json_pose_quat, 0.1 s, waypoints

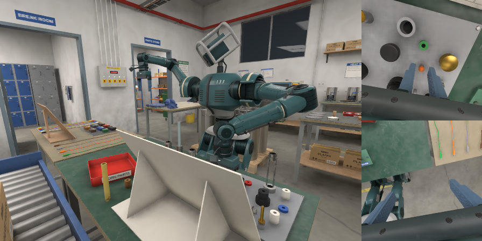R 285 -437 363, 0 0 -100, 0 -100 0, 110. L 468 290 28, 0 -1 -100, 0 -100 1, 26. Base. Camera 984 591 395, -70 -68 -20, -70 72 -2
{"right": {"position": [0.285, -0.437, 0.363], "rotation": [0.000, -1.000, 0.000, 0.000], "gripper": 0.110}, "left": {"position": [0.468, 0.290, 0.028], "rotation": [0.005, 1.000, -0.001, 0.000], "gripper": 0.026}, "base": [0.000, 0.000, 0.000]}

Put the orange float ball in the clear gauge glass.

{"left": {"position": [0.467, 0.290, 0.022], "gripper": 0.027}}
